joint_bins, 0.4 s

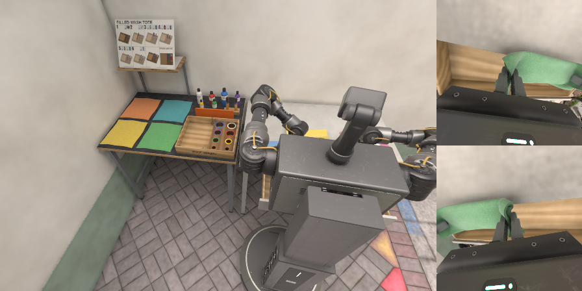R joints 76 40 -97 127 -70 -16 -14, 376 -187 837, -2 22 -97, 10 -97 -22, 9. L joints 93 4 -121 122 -50 -20 26, 354 15 838, 2 -22 -97, 10 -97 23, 9. Torso joints 742. Base. Camera -435 239 1855, 64 20 -74, 23 -97 -6

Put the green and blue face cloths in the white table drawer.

116 129 121 157 125 102 152 11 118 114 124 147 120 102 153 13 128 128 128 128
